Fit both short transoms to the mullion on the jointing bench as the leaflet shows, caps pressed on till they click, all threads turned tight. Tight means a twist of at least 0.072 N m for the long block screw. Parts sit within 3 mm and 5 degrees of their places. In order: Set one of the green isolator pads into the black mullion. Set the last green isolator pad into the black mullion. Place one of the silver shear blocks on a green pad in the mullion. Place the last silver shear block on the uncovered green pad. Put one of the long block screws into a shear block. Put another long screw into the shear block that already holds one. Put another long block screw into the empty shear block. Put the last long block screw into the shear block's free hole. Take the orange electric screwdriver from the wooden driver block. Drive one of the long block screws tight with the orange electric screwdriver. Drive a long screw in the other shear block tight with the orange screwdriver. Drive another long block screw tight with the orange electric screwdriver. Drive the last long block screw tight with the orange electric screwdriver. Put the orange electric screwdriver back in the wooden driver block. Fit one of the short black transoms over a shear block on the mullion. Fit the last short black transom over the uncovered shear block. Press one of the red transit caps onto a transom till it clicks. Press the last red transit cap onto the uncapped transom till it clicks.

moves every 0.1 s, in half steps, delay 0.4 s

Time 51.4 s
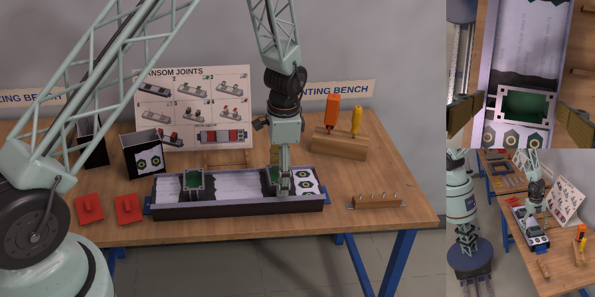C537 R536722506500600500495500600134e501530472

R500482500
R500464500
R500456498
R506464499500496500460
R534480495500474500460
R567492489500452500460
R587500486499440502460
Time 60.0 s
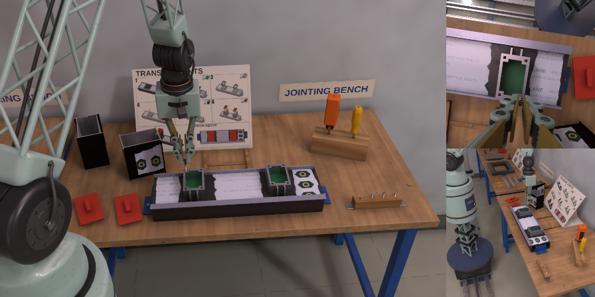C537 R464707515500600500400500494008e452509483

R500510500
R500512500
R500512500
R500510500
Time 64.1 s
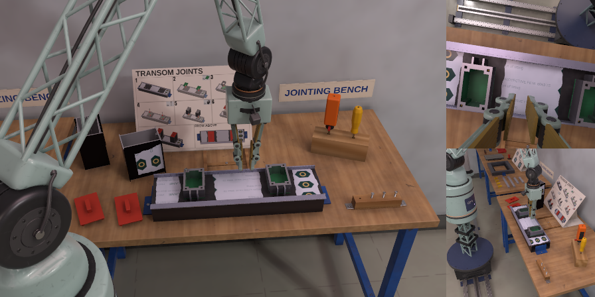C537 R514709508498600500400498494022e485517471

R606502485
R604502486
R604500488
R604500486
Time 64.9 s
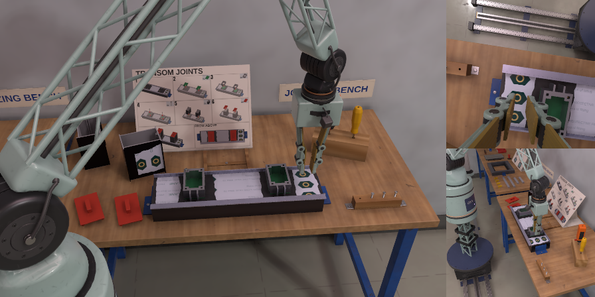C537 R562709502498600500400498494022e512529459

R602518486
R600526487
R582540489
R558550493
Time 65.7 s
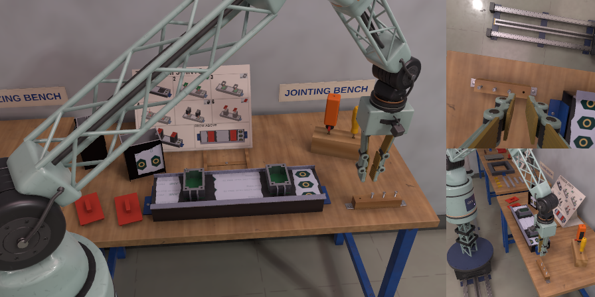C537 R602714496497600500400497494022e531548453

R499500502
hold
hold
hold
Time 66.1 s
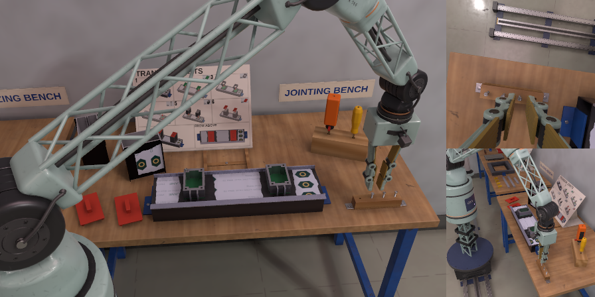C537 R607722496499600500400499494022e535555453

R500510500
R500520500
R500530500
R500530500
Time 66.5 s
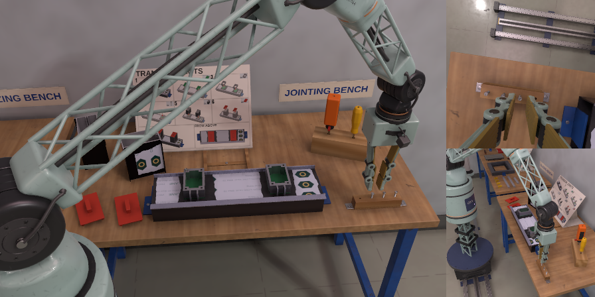C537 R607721496500600500400500494022e534554453

R500526500
R500516500
R500506500
hold
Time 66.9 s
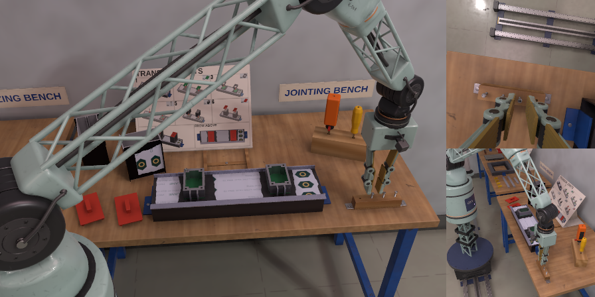C537 R607726496499600500400499494022e536557454

R500500500500500500478
hold
hold
hold
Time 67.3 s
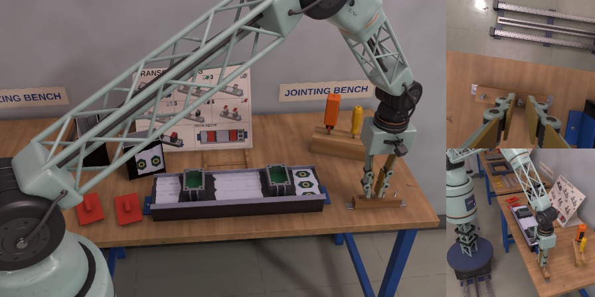C537 R607729496499600500400499494022e537559455

hold
hold
hold
hold
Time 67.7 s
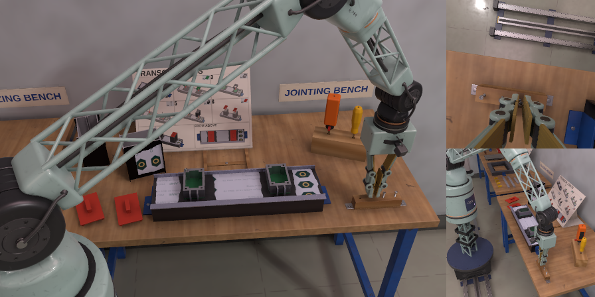C537 R607729496499600500400499494008e537559455

R500490500
R500476500
R500456500
R500442500
R500424500
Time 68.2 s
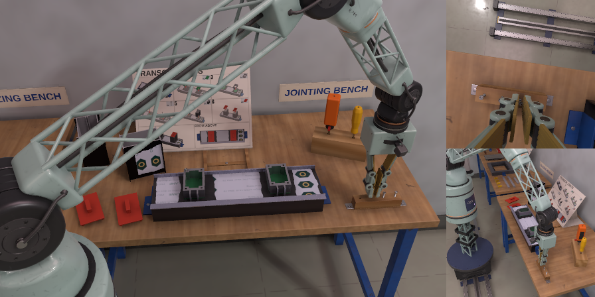C537 R607729496499600500400499494008e536559454

R494410500
R454414499
R413428500
R392450499
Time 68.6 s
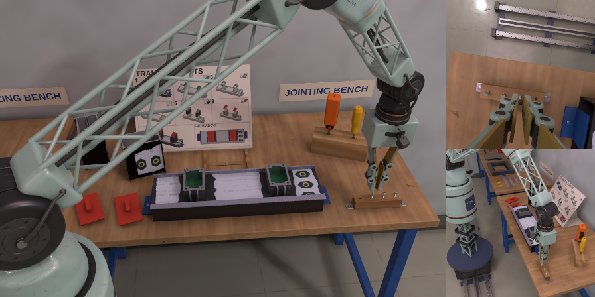C537 R607719496500600500400500494008e533550452

R388468500
R388488500
R388496500
R388500498499500504500
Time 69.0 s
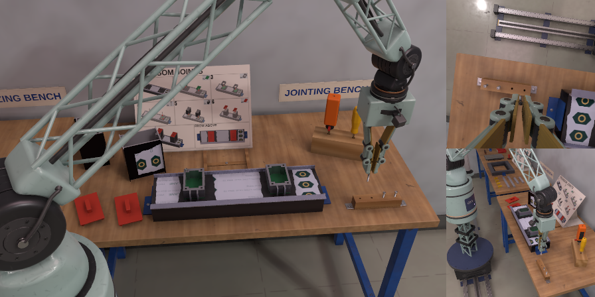C537 R598703496501600501400501494008e524537450

R386502500
R386502498
R386502498
R388502500
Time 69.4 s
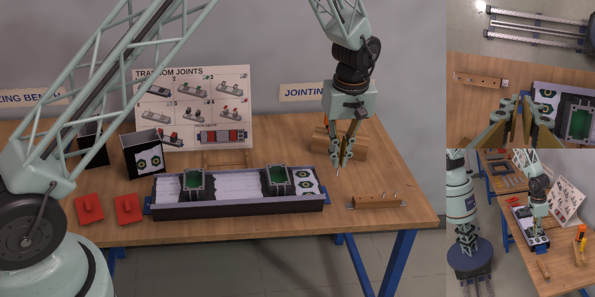C537 R574698496502600501400502494008e511523452

R388502500
R388502500
R386502498
R386504498
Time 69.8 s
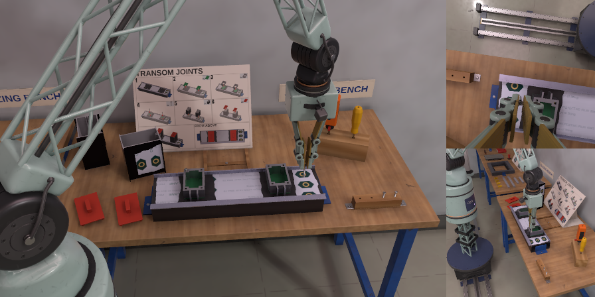C537 R550698495502600501400502494008e499514454

R386504500
R388504500
R386502500
R386504498
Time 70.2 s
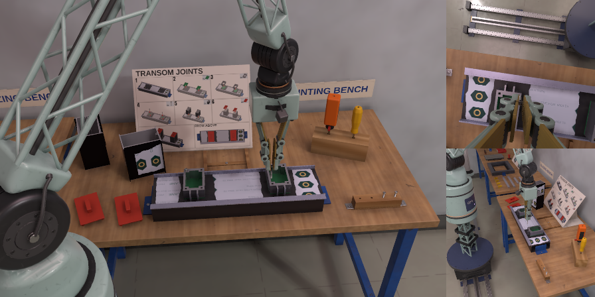C537 R523699495502600501400502494008e484507459

R390508497
R401512499
R415516499
R446522499
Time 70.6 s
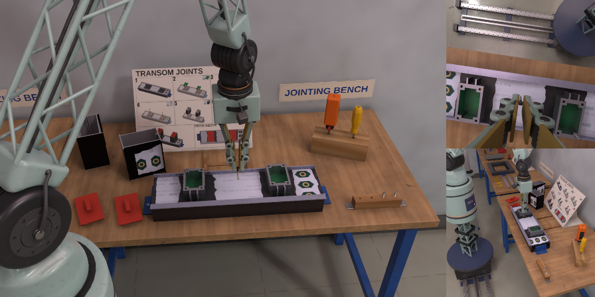C537 R501699495502600501400502494008e475504463

R477522500
R494516500
hold
hold
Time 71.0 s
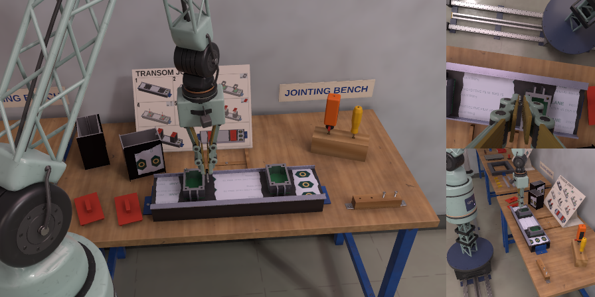C537 R480701495502600500400502494008e463502469

hold
hold
R502504500
R504508501
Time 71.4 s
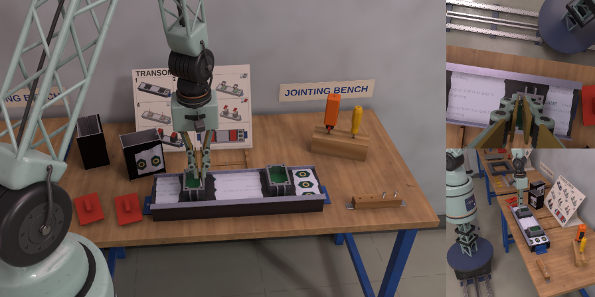C537 R477704495500600500400500494008e464505472

R504510501
R500510500
R500510500
R500500500
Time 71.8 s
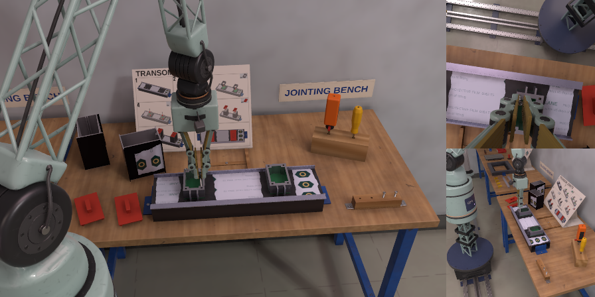C537 R477705495500600500400500494008e464505472

hold
hold
hold
hold
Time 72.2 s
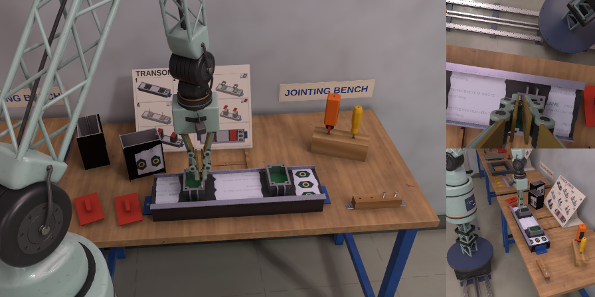C537 R477706495500600500400500494008e465506473

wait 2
R498500499
hold
R498502500
R500508500
R500512500
R500512500
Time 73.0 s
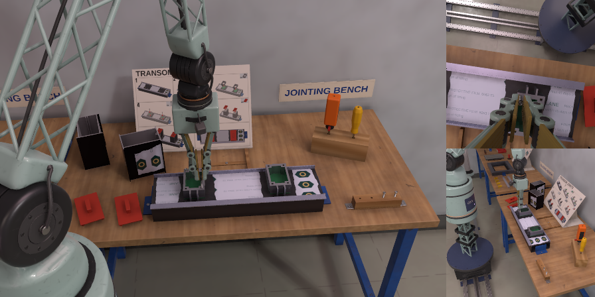C537 R477706495500600500400500494008e465506473

R500510500
R500512500
R500512500
R500512500
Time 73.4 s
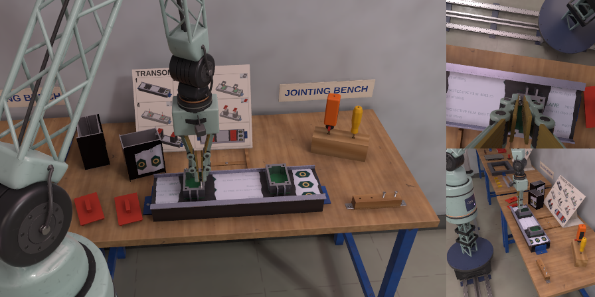C537 R477708495500600500400500494008e465507474

R500510500
R500510500
R500512500
R500512500
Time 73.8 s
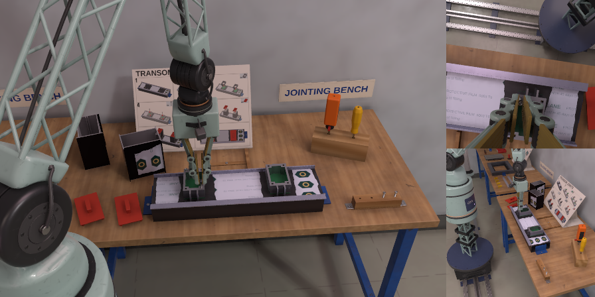C537 R477711495500600500400500494008e467510476

R500512500
R500510500
R500510500
R500510500
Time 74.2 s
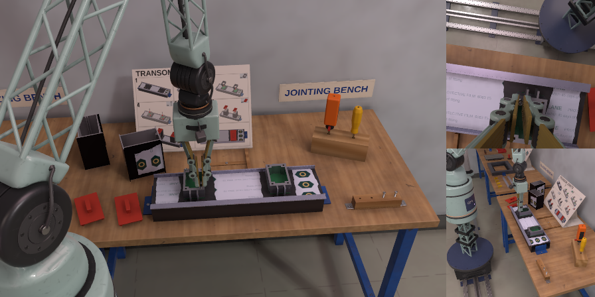C537 R477713495500600500400500494008e468512478

R500508500
hold
hold
hold
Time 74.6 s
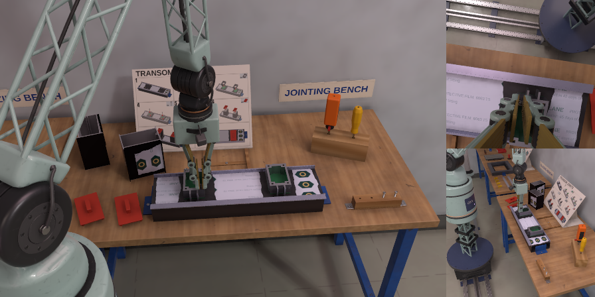C537 R477715495500600500400500494008e469514480

R500500500
hold
hold
hold
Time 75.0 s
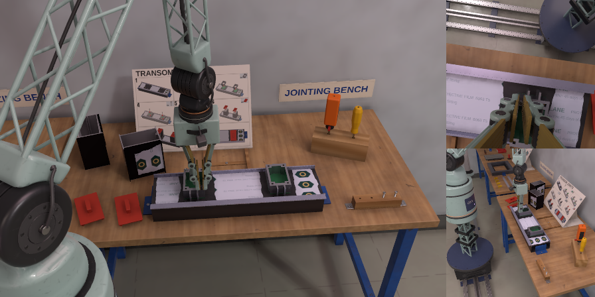C537 R477716495500600500400500494008e469514480

hold
hold
R498500500500500500514
hold
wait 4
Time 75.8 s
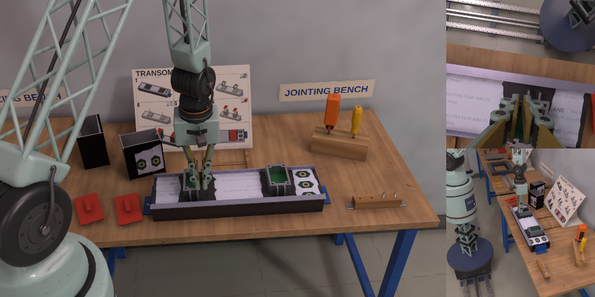C537 R477716495500600500400500494008e469514480

hold
hold
R500482498
R506466499
R543458499
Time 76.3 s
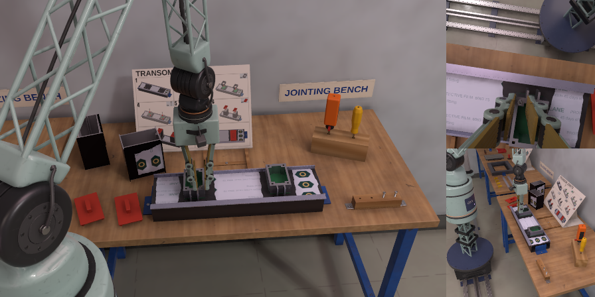C537 R477716495500600500400500494022e469514480

R585468503
R610482501
R612492500
R610500501
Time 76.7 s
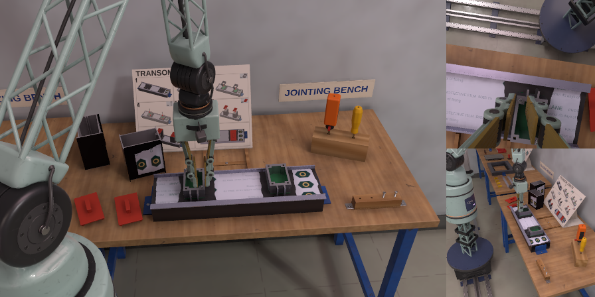C537 R480710495500600501400500494022e468509475

R610504501
R612508500
R612510502
R612508502
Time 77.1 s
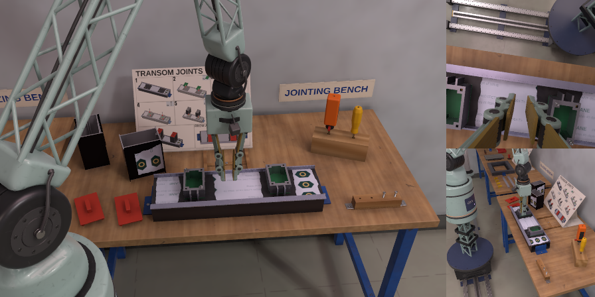C537 R504707495498600500400498494022e482510467

R612506500
R612508500
R612508500
R612508500
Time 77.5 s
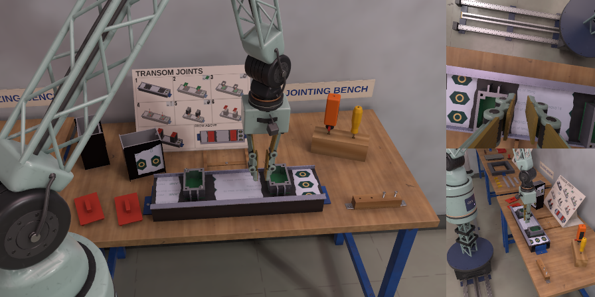C537 R524708496498600500400498494022e492515463

R612508500
R610510503
R610510503
R610508503
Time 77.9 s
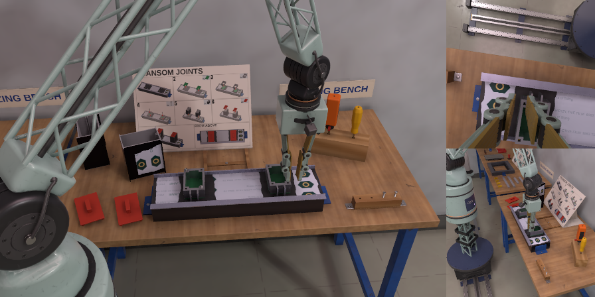C537 R551710496498600500400498494022e507523458

R612508500
R612510502
R610512503
R610514503
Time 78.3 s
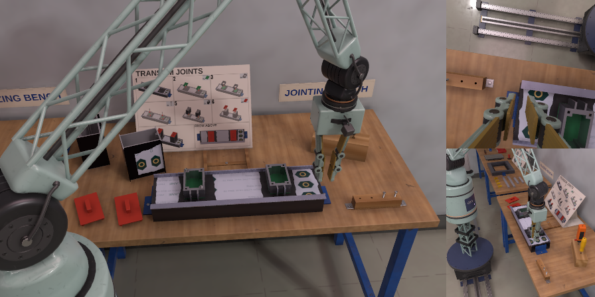C537 R572711496498600500400498494022e515530456

R608520501
R593530501
R577536501
R548534502
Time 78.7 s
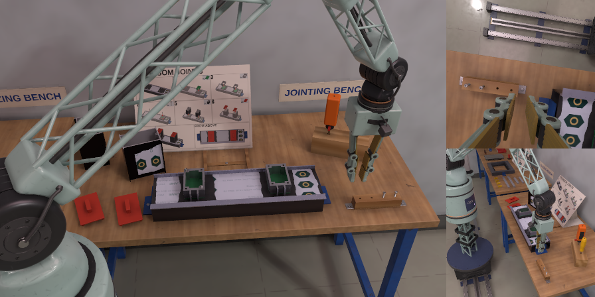C537 R599713496498600500400498494022e529545453

R523528502
R507516502
hold
hold
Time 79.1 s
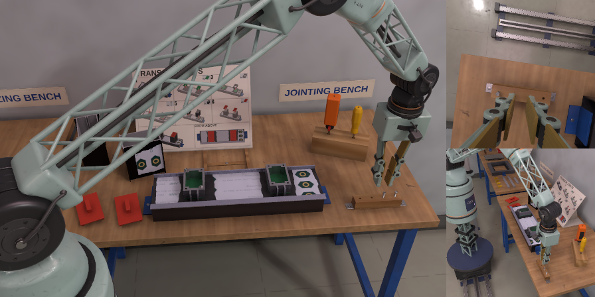C537 R615720496498600500400497494022e538559452

hold
R500510500
R502520500
R502528500
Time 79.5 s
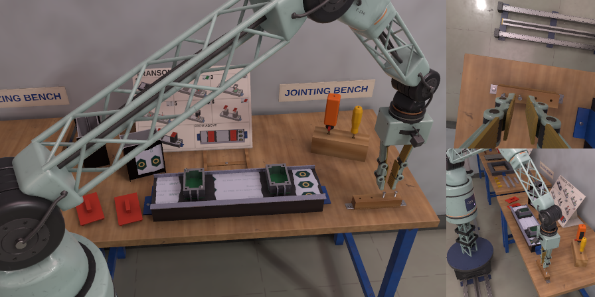C537 R616721497500600500400500494022e538560452

R500530500
R500524500
R500516500
hold
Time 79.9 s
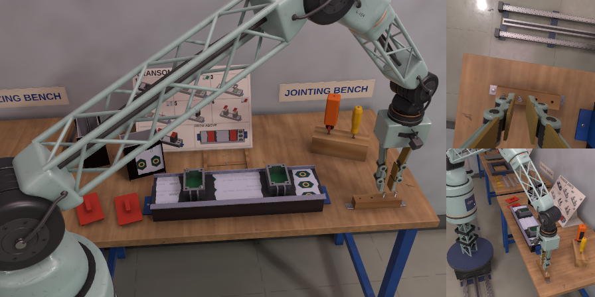C537 R616724497500600500400500494022e539561453

hold
hold
R500500500500500500478
hold
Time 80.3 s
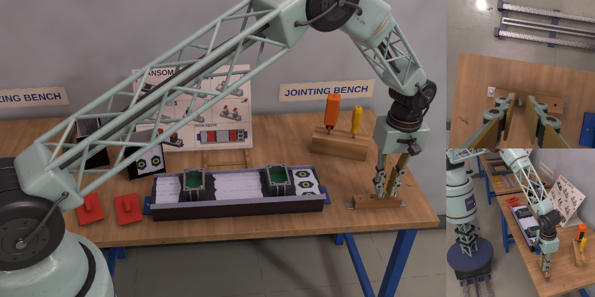C537 R616729497500600500400500494022e540565453

hold
hold
hold
hold
hold
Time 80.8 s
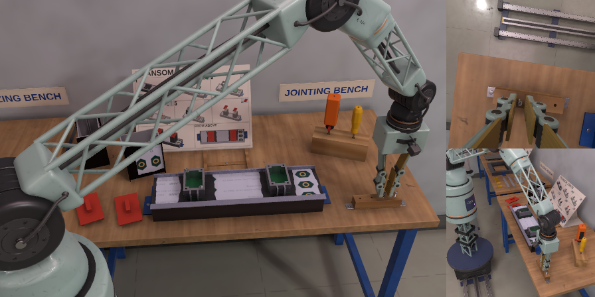C537 R616729497500600500400500494008e540565453

hold
R500490500
R500476500
R500456500
R500444500
R500440500
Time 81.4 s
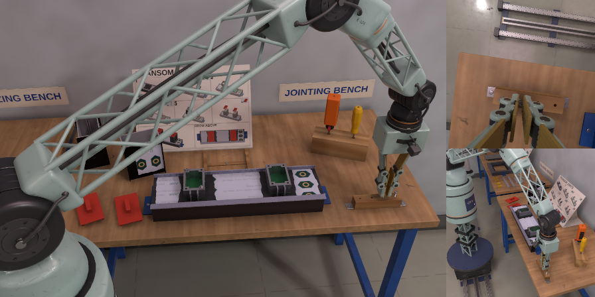C537 R616728497500600500400500494008e540564453

R494446501
R465462509
R432480517
R411486523
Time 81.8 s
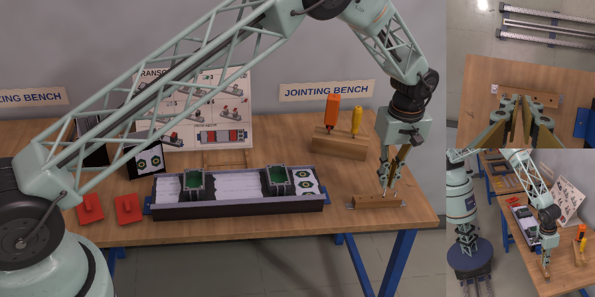C537 R616719497500600501400501494008e538559452

R401484525
R397478526
R395476527
R393476527
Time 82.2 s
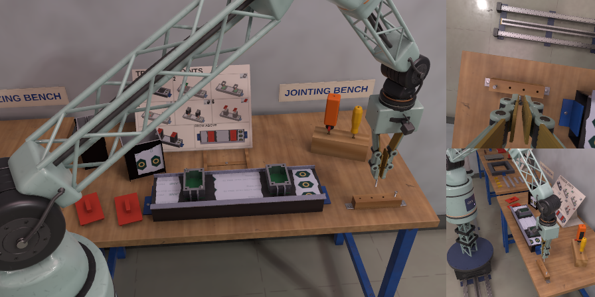C537 R604712500501600501400501494008e529546454

R393476525
R393476525
R393476527
R394478529
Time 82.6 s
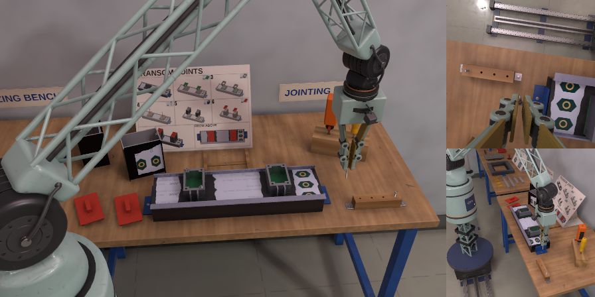C537 R584707505502600501400502494008e520536457

R392478528
R392482528
R393490527
R405502524
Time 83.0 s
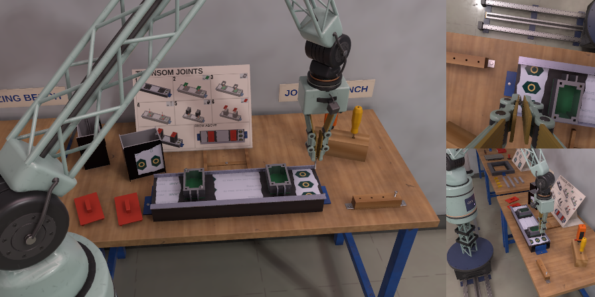C537 R558702511502600501400502494008e503523463

R423516520
R455526511
R483526506
R498516500
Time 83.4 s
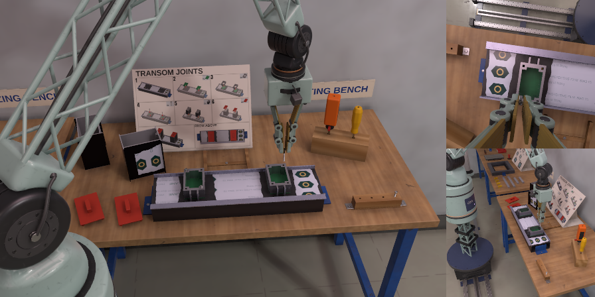C537 R537699516502600500400502494008e492517466

hold
R500500500
hold
hold
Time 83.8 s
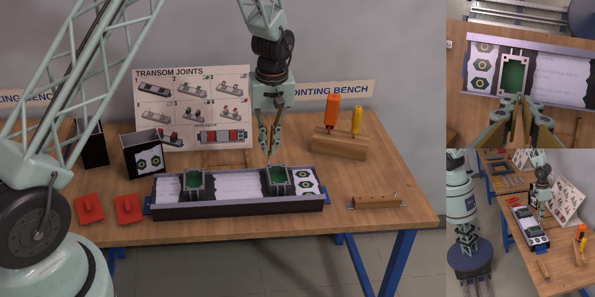C537 R529704518500600500400500494008e488518471

hold
hold
R502504500
R504508499
R502512500
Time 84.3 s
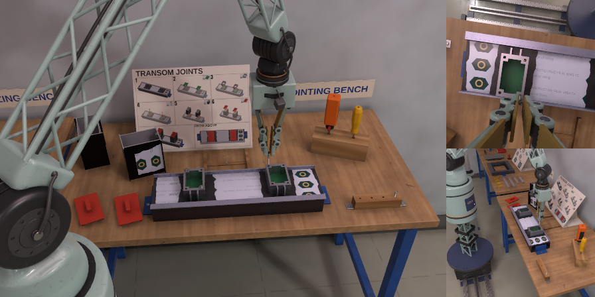C537 R529704518500600500400500494008e489519471

R500510500
R500510502
R500510500
R500512500
R500510500
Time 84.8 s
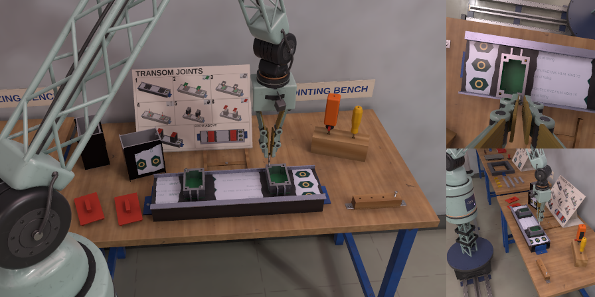C537 R529706518500600500400500494008e490520472

R500510500
R500510500
R500512500
R500512500
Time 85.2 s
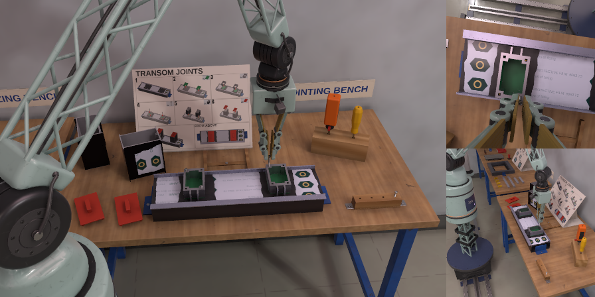C537 R529708518500600500400500494008e490521473

R500510500
R500510500
R500510500
R500510500
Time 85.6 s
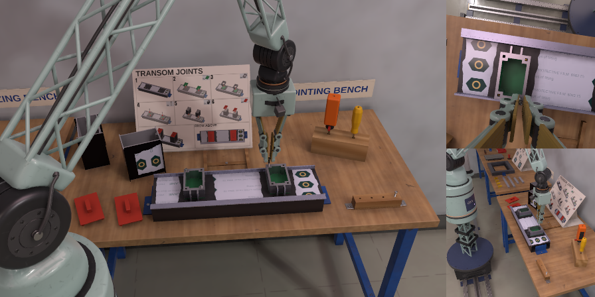C537 R529711518500600500400500494008e491524474

R500510500
R500512500
R500512500
R500510500
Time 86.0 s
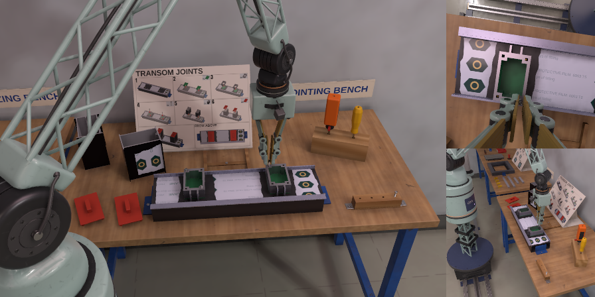C537 R529713518500600500400500494008e492525475

hold
hold
R500500500
hold
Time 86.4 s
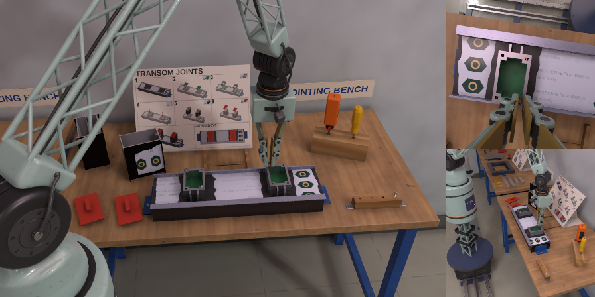C537 R529715518500600500400500494008e493526476

hold
hold
hold
hold
